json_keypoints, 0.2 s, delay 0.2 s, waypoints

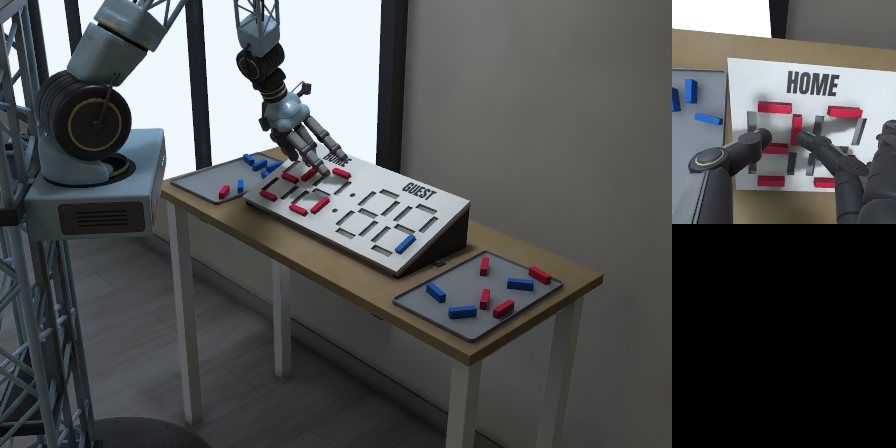R 474 450 124, 33 20 -92, 60 -80 4, 32, tips 0 -29 176, 30 124 158, 0 27 178, -30 124 158. Base. Camera 331 -1405 822, 11 90 -43, 99 -12 1
{"arm": {"points": [434.2, 425.7, 234.4, 458.1, 470.6, 122.6, 489.1, 429.0, 124.6], "thumb": [0.0, -28.6, 175.9], "index": [30.3, 123.8, 157.9], "middle": [0.0, 26.5, 178.1], "ring": [-30.3, 123.7, 157.9]}, "base": [0.0, 0.0, 0.000]}

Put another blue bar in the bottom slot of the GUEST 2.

{"arm": {"points": [408.4, 492.8, 250.2, 420.8, 528.6, 133.3, 461.4, 495.5, 139.4], "thumb": [0.0, -28.7, 175.8], "index": [30.3, 125.6, 156.0], "middle": [0.0, 27.1, 178.6], "ring": [-30.3, 125.0, 156.6]}, "base": [0.0, 0.0, 0.001]}
